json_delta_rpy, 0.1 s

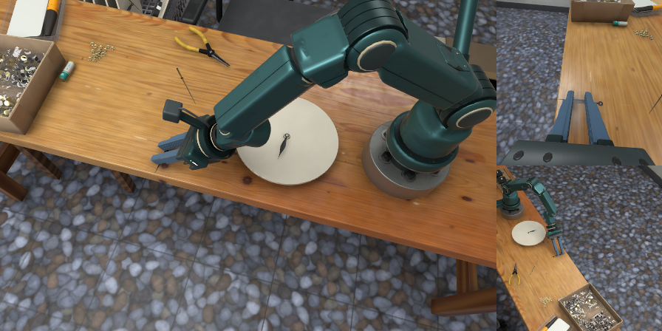R 444 106 734, 72 -4 -70, -5 -100 0, 20. Camera 229 371 1293, 8 -45 -89, -97 -25 4

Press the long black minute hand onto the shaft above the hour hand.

{"arm": {"position": {"x": -3.5, "y": 1.1, "z": 0.0}}}
